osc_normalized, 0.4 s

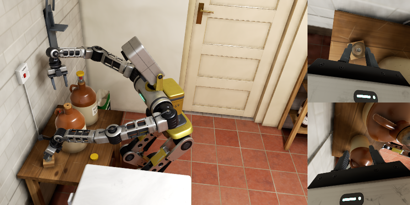R 517 -316 942, -2 24 -97, -100 -9 0, 60. L 679 -27 697, 44 -29 -85, -56 -83 0, 39. Base. Camera 638 1208 1984, -35 -70 -62, -91 41 5

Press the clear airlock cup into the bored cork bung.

[0.000, 0.000, 0.000, 0.000, 0.000, 0.000, -0.09, 0.000, 0.000, 0.038, 0.000, 0.000, 0.000, 0.48, 0.000, 0.000, 0.000]
